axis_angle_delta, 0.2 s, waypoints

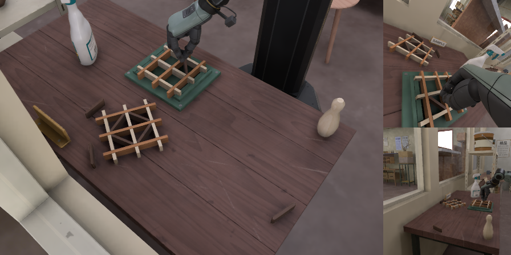R 498 -150 83, 0 -4 -100, 60 -80 3, 0, tips 20 56 146, 32 64 150, 7 58 148, -14 53 66. Base. Camera 1151 296 777, -50 -33 -80, -52 85 -2

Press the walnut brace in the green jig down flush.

position: 0.0 0.0 -0.1; thumb: -0.1 -0.4 0.0; index: 0.0 -0.1 0.0; middle: 0.0 0.4 0.2; ring: -0.1 0.0 0.0
base: 0.0 0.0 0.0
